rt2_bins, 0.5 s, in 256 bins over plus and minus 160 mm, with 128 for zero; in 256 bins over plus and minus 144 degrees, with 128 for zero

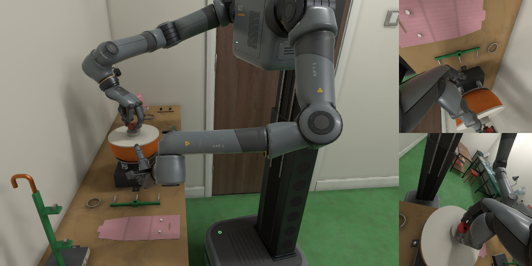R 528 -1 215, 1 1 -100, -78 62 0, 25, tips 17 25 123, 25 67 125, 6 66 124, -13 42 57. L 519 128 133, 31 -95 10, 2 11 99, 96, tips 17 13 122, 29 -106 123, 6 -107 125, -18 -107 121. Base. Camera 505 837 579, -22 -87 -44, -97 25 0

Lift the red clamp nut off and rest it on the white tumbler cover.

0 128 127 128 128 128 146 228 128 128 128 128 128 128 128 128 128 128 128 128 128 128 128 128 128 128 0 128 128 128 128 128 128 128 128 128 128 128 128 128 128 128
